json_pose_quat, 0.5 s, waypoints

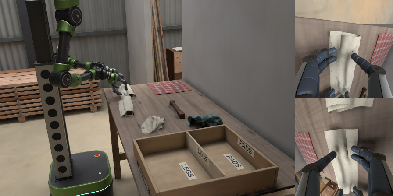R 390 -84 43, 53 -3 -85, -85 5 -53, 36, tips 0 -27 145, 12 26 146, -12 26 147. L 399 83 43, 53 -3 -85, 85 -4 53, 36, tips 0 27 145, 12 -26 147, -12 -26 147. Base. Camera 104 -1969 685, 23 91 -35, 97 -26 -4
{"right": {"position": [0.390, -0.084, 0.043], "rotation": [0.191, -0.660, 0.699, -0.199], "gripper": 0.036, "thumb": [0.000, -0.027, 0.145], "index": [0.012, 0.026, 0.146], "middle": [-0.012, 0.026, 0.147]}, "left": {"position": [0.399, 0.083, 0.043], "rotation": [0.199, 0.696, 0.663, 0.190], "gripper": 0.036, "thumb": [0.000, 0.027, 0.145], "index": [0.012, -0.026, 0.147], "middle": [-0.012, -0.026, 0.147]}, "base": [0.000, 0.000, 0.000]}

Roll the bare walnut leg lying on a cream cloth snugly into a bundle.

{"right": {"position": [0.397, -0.084, 0.031], "rotation": [0.227, -0.652, 0.683, -0.237], "gripper": 0.037, "thumb": [0.000, -0.027, 0.146], "index": [0.012, 0.027, 0.147], "middle": [-0.012, 0.026, 0.146]}, "left": {"position": [0.406, 0.083, 0.032], "rotation": [0.236, 0.685, 0.652, 0.225], "thumb": [0.000, 0.028, 0.145], "middle": [-0.012, -0.027, 0.147]}, "base": [0.000, -0.001, 0.000]}
